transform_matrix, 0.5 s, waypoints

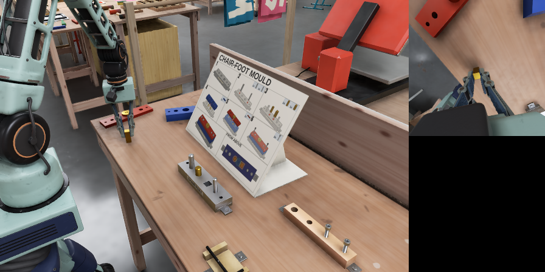R 338 291 928, 0 0 -100, 95 -31 0, 17. Base. Camera 83 -696 1506, 42 74 -53, 86 -52 -4
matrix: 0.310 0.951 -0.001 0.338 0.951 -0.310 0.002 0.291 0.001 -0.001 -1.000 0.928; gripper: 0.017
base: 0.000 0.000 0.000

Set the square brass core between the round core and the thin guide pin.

matrix: 0.309 0.951 0.001 0.355 0.951 -0.309 0.003 0.222 0.003 0.000 -1.000 0.978; gripper: 0.001
